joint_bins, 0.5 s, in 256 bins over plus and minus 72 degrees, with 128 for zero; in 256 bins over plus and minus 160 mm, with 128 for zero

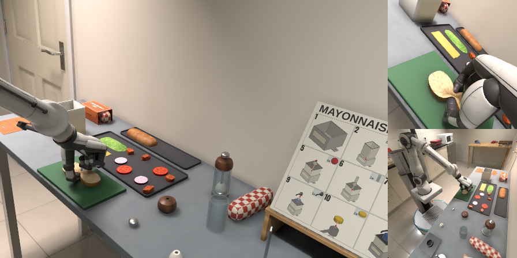R joints -26 -2 131 8 17 -21, 501 249 14, 1 0 -100, 86 51 1, 1, tips 24 51 156, 25 83 159, 9 62 94, -14 59 84, -31 57 76. Torso joints 376. Base. Camera 176 -710 632, 57 72 -40, 80 -59 8

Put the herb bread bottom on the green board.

127 127 128 125 129 130 89 126 108 133 125 149 133 128 128 136 128 127 133 127 128 131 128 128 128 128
